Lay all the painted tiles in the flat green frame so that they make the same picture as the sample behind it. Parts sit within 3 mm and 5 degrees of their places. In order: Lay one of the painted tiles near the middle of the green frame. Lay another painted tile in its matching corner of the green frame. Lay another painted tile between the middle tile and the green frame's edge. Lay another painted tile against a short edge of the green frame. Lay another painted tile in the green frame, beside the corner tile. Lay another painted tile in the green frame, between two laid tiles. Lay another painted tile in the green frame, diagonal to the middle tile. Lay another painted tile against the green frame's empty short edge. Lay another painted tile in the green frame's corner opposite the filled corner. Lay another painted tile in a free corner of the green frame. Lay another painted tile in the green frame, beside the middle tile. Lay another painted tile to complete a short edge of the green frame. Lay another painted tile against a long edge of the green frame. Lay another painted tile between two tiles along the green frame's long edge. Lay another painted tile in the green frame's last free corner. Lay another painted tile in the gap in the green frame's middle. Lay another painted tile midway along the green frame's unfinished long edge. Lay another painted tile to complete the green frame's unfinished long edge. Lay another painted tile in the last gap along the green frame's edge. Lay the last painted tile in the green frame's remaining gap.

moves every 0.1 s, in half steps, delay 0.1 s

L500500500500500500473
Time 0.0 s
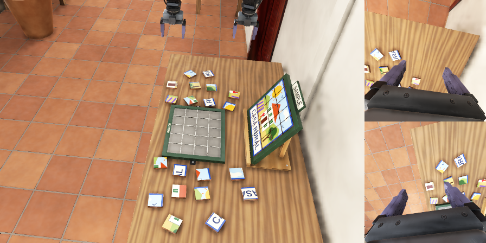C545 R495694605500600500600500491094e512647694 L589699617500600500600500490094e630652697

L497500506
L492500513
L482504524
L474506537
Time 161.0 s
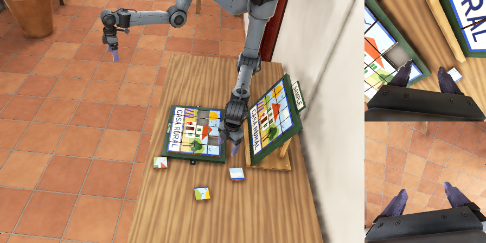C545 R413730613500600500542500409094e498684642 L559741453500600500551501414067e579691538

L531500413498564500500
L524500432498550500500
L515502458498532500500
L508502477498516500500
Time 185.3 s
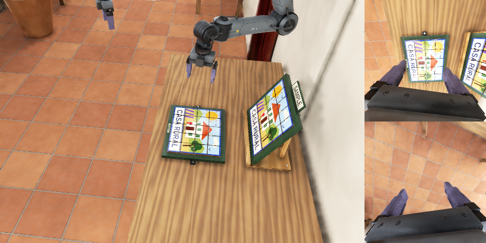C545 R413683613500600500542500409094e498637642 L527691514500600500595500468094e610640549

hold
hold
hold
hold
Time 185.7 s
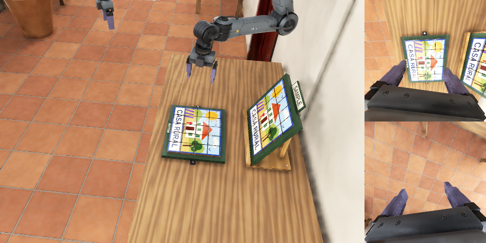C545 R413683613500600500542500409094e498637642 L527691514500600500595500468094e610640549

done
